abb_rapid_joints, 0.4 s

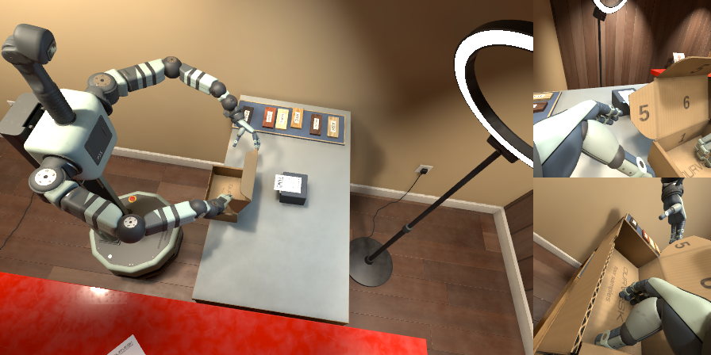R joints 84 23 79 67 41 -15 -111, 575 -50 874, 0 0 -100, 35 94 1, 67, tips 13 0 105, 17 77 106, 4 82 105, -10 82 102. L joints 77 53 96 76 27 -16 -42, 634 199 998, 1 -79 -61, -100 -2 0, 81, tips 13 11 103, 17 -88 105, 3 -89 106, -10 -90 102. Torso joints 771. Base. Camera 756 -631 2179, -1 50 -86, 99 14 7
T_ROB_R: MoveAbsJ [83.5,23.3,79.2,66.9,40.9,-15.0,-111.0], vmax, fine, tool0;
T_ROB_R: g_MoveTo 66.9;
T_ROB_R: Set_thumb [12.9,-0.1,105.1];
T_ROB_R: Set_index [17.3,76.8,105.8];
T_ROB_R: Set_middle [3.7,82.0,104.7];
T_ROB_R: Set_ring [-10.2,82.0,101.7];
T_ROB_L: MoveAbsJ [77.2,52.9,96.0,76.2,27.1,-16.4,-42.2], vmax, fine, tool0;
T_ROB_L: g_MoveTo 80.6;
T_ROB_L: Set_thumb [12.8,10.8,103.1];
T_ROB_L: Set_index [17.3,-88.1,104.6];
T_ROB_L: Set_middle [2.9,-89.2,105.6];
T_ROB_L: Set_ring [-10.1,-89.7,102.5];
Set_torso [770.5];
Set_base [0.0,0.0,0.0];

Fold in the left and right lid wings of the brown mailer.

T_ROB_R: MoveAbsJ [82.4,22.6,78.2,65.8,41.0,-14.4,-111.2], vmax, fine, tool0;
T_ROB_R: g_MoveTo 70.2;
T_ROB_R: Set_thumb [13.0,-0.9,104.5];
T_ROB_R: Set_index [17.4,80.4,105.8];
T_ROB_R: Set_middle [3.4,81.2,105.0];
T_ROB_R: Set_ring [-10.3,81.8,101.7];
T_ROB_L: MoveAbsJ [73.8,56.1,97.0,87.9,22.7,-8.5,-37.2], vmax, fine, tool0;
T_ROB_L: Set_thumb [12.9,11.2,103.5];
T_ROB_L: Set_index [17.3,-88.7,104.6];
T_ROB_L: Set_middle [2.9,-89.4,105.5];
T_ROB_L: Set_ring [-10.0,-89.9,102.4];
Set_torso [769.5];
Set_base [0.0,-0.1,0.0];
